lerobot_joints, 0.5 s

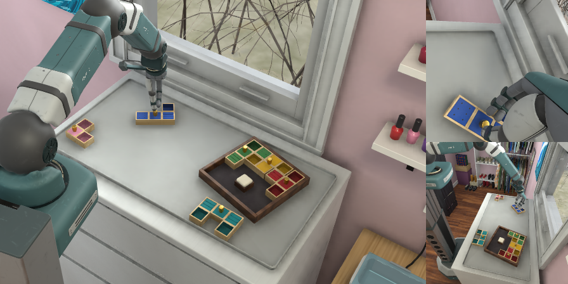R joints -1 71 67 26 -15, 689 22 65, -33 -17 -93, 90 23 -36, 16, tips 15 31 124, 24 61 126, 7 63 126. Torso joints 980. Base. Camera -573 -545 1222, 70 21 -69, 34 -94 6
{"j1.pos": -1.5, "j2.pos": 71.1, "j3.pos": 66.6, "j4.pos": 26.1, "j5.pos": -15.3, "grip.pos": 17, "thumb_x.pos": 14.9, "thumb_y.pos": 31.3, "thumb_z.pos": 124.4, "index_x.pos": 23.6, "index_y.pos": 61.4, "index_z.pos": 125.9, "middle_x.pos": 6.6, "middle_y.pos": 63.2, "middle_z.pos": 125.7, "t1.pos": 980.2, "forward.pos": 0.0, "left.pos": 0.0, "turn_left.pos": 0.0}

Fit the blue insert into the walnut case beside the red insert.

{"j1.pos": -1.2, "j2.pos": 73.1, "j3.pos": 66.8, "j4.pos": 24.0, "j5.pos": -15.5, "grip.pos": 13, "thumb_x.pos": 15.0, "thumb_y.pos": 33.6, "thumb_z.pos": 124.3, "index_x.pos": 23.6, "index_y.pos": 60.6, "index_z.pos": 124.8, "middle_x.pos": 6.6, "middle_y.pos": 60.2, "middle_z.pos": 125.2, "t1.pos": 980.2, "forward.pos": 0.0, "left.pos": 0.0, "turn_left.pos": 0.0}
